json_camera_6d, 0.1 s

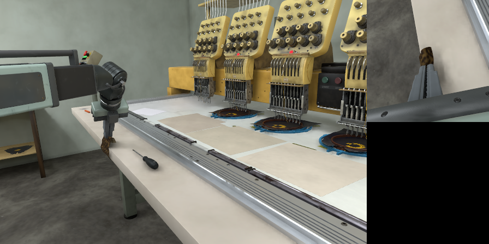R -270 42 973, -24 69 68, 87 -15 47, 2. Camera 295, -5 -97 -24
{"arm": {"position": [-0.270, 0.042, 0.973], "rotation": [-0.425, -0.705, 0.567, 0.872, -0.151, 0.465], "gripper": 0.002}}

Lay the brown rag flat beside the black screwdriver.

{"arm": {"position": [-0.234, 0.035, 0.992], "rotation": [-0.427, -0.706, 0.565, 0.872, -0.157, 0.464], "gripper": 0.001}}
